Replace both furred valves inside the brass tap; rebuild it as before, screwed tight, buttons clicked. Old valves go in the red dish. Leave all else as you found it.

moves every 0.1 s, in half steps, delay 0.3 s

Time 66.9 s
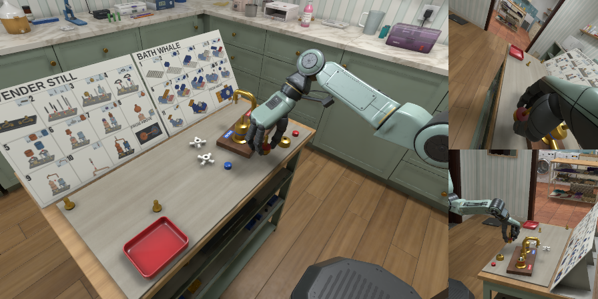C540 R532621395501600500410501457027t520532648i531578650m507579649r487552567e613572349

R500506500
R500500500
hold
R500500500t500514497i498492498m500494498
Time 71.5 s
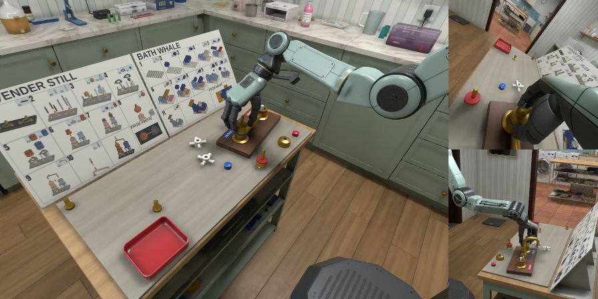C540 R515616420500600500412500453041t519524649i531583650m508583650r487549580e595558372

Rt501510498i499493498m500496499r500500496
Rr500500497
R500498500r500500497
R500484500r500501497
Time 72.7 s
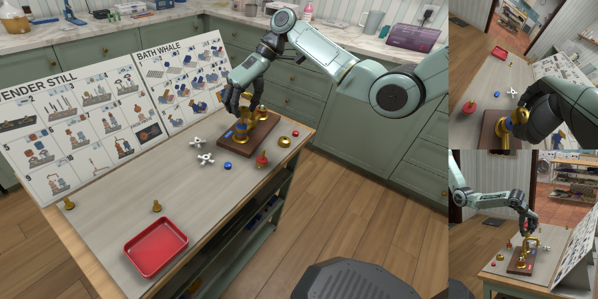C540 R515600419499600501412500453037t519526648i531582650m508583649r487551568e594558372

R493536396
R492546392
R493554396
R495570410
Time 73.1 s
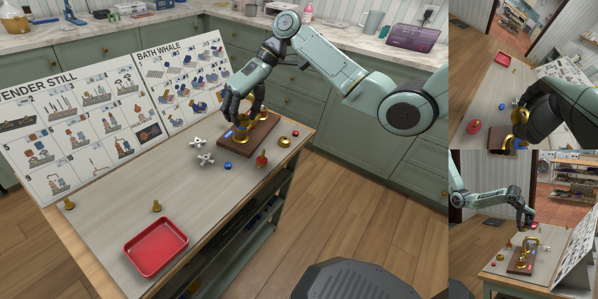C540 R514601402500600501411500453037t519526648i531582650m508582649r487551567e597563364

R496584428
R498586455
R498578480
R500558494
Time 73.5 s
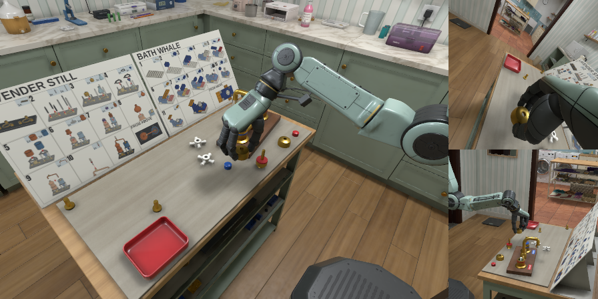C540 R513615381500600501412501453037t519526648i531582650m508582649r487551567e604569349

R500538500
R500518500
hold
hold
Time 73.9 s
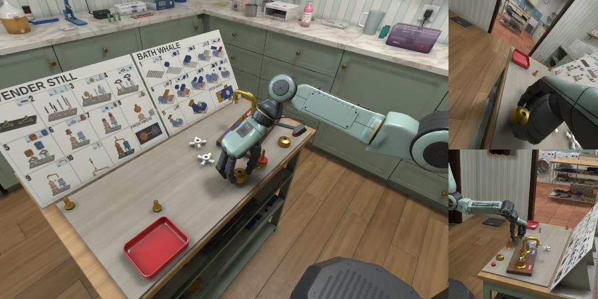C540 R512630376500600500412500453037t519526648i531582650m508582649r487551567e607571345

hold
R501504502t501508499i499495499m500497500
R501508502t501500500i500499500m500499500
Rt500499500i500501500m500501500
hold
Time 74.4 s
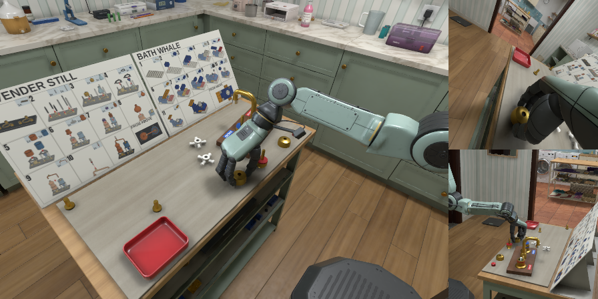C540 R512631376500600500412500453037t519526648i531582650m508582649r487551567e607571345

Rt500500499i500501500m500502500
Rt500499500i500501500
Rt500495500i500505500m500505500r500500501
R500498500t500492500i500511499m500508500r500498506
R500488500t500492500i500512499m500510500
R500474500t500496501i500507500r500499507
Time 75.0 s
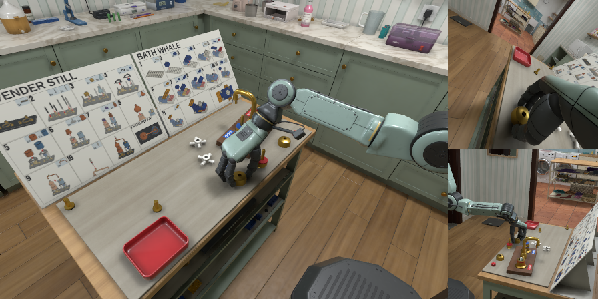C540 R513632376500600500412500453042t520523648i531584650m508585649r487551567e607571345

R501452502500508500500t500499500r500499507
R501432512500518500500t500501500
R502422537500538500500
R503424563499558498500r500500501
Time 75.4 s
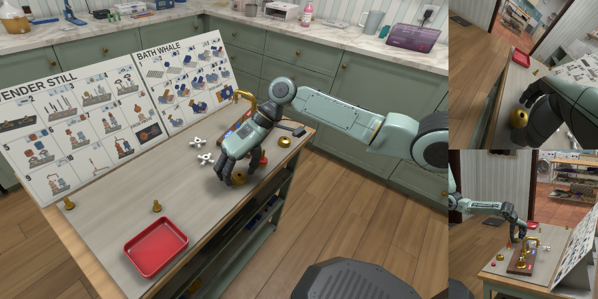C540 R512629376500600500412500453061t519515649i531596650m508595649r487549574e607571345

R506436579499568498500r500500501
R505450584500570500500
R506458588500572500500
R507462590502572499500
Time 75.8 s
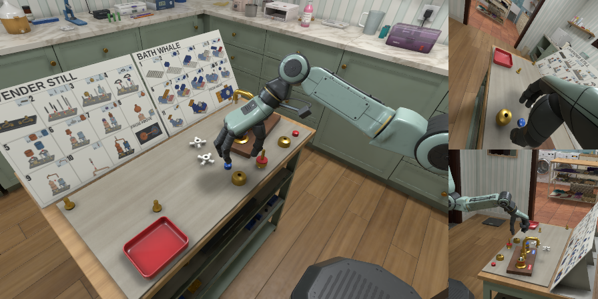C540 R513613384500600500402500480061t519516648i531596650m508596649r487548579e609572345

R505470592502566499500
R505480590502556499500
R504494572502540499500
R501506549502524499500
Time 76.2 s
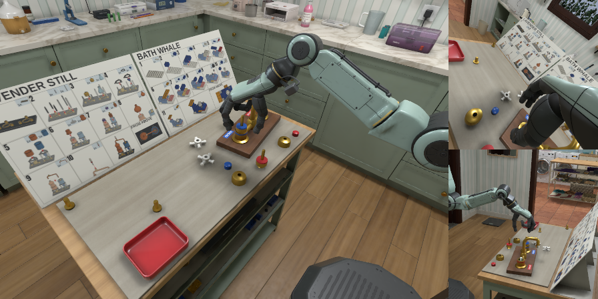C540 R515603403500600499406500534061t519516648i531596650m508596649r487548580e609571347

R502510522502512499500
hold
R500500500
hold
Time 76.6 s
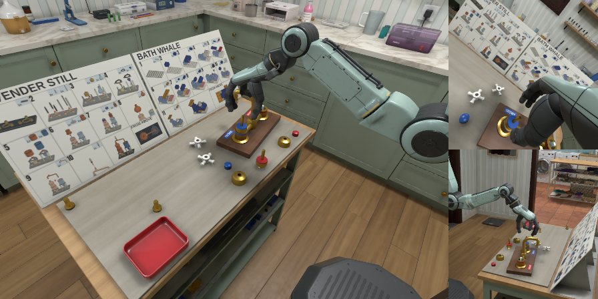C540 R515601419500600499421500562061t519516648i531596650m508596649r487548580e605569351

hold
hold
R500526500t500504500i500496500m500497500
R500550500t500505500i500495500m500496500
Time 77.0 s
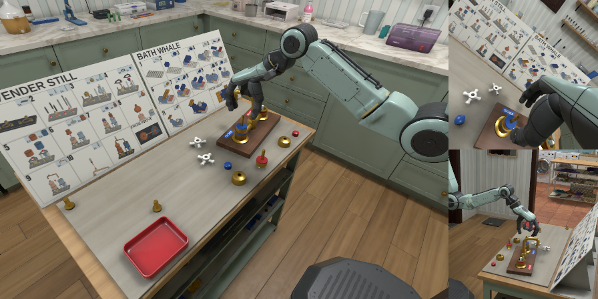C540 R516601420500600500423500563061t519516648i531596650m508596649r487548580e605569351

R500556500t500505500i500495500m500496500
R500552500t500504500i500494500m500496501
R500542500t500504500i500494500m500496501
R500528500i500494500m500495500
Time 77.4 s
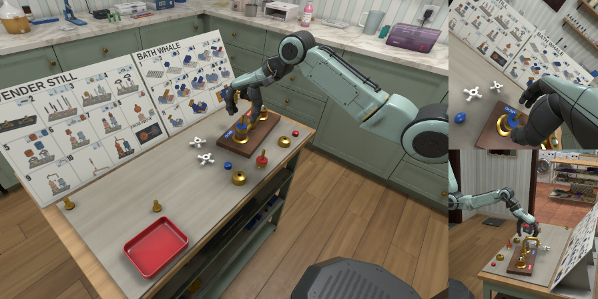C540 R516607420500600500422500563055t519519649i531593650m508593649r487548580e605570350

R500514500t500504500i500494500m500494500
Rt500504500i500494500m500494500
Rt500504500i500494500m500495500
Rt500504500i500494500m500494500
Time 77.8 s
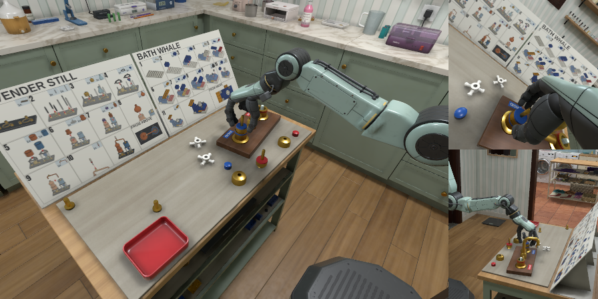C540 R515616420500600500422500563044t520524649i531585650m508588650r487548580e607570349

Rt500504500i500494500m500494500
Rt500504500i499499500m500494500
Rt500504499i499496499m500498499
Rt501513497i499492497m499495497r500500497
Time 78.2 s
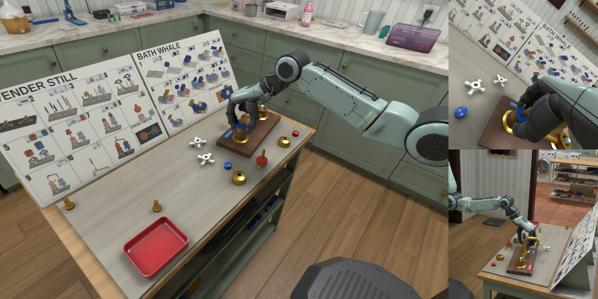C540 R515617420500600500422500563033t520528649i531579651m508581650r487548580e607570349

Rt501517496i499489497m499493497r500500496
Rm500493497
Rt501516496i498489497m500492497r500500497
R502498499500496500500t501519496i498488497r500500497
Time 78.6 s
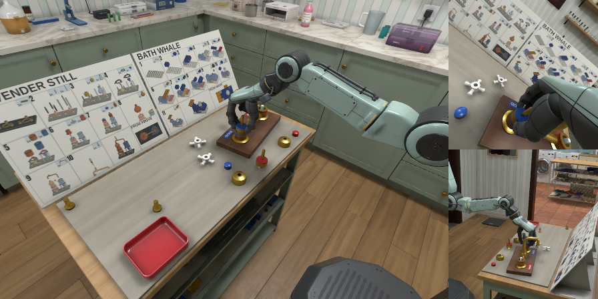C540 R515617420500600500422500563029t520530648i531577650m508578650r487548578e607570349

R500498500500484500500t501521494i498487496m500491496r500500497
R500498500500470500500t501523494i498486496m500490496r500501497
R500500500500456500500r500501497
R499500498500446500500t498522494r500501497
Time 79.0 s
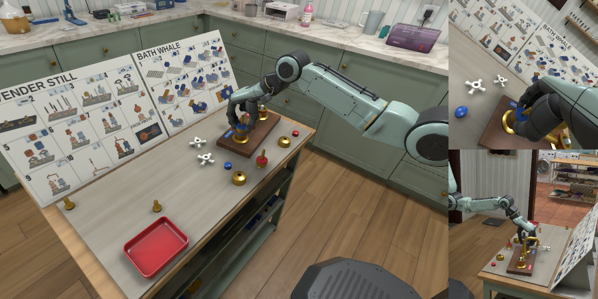C540 R515617420500600500421500561028t520531649i531577651m508578650r487548574e607570349

R501500498500438500500r500501497
R501500498500434500500
R501500498498432499500
R500500500498432499500t499522494r500502499
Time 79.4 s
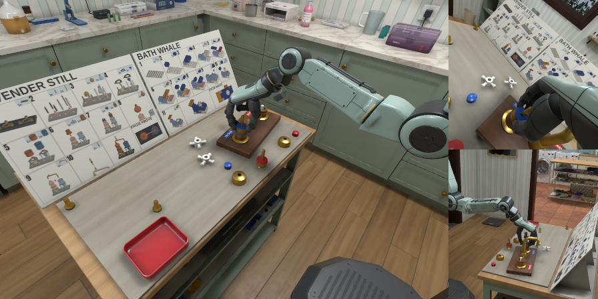C540 R515617420500600501405500531028t523530649i531578651m508577649r487550570e606569353

R501498502500452500500
hold
hold
R501498502500500500500t502522494
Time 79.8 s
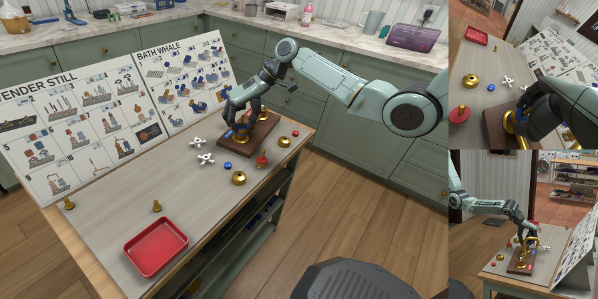C540 R515617420500600500402500481027t519531648i532576650m508578649r487552568e600564364

Rt503521495m499490497
Rt501512497i498493498m500495498
R500498500t500502500i500499500m500499500
R502498499t499500500i500501500m500501500
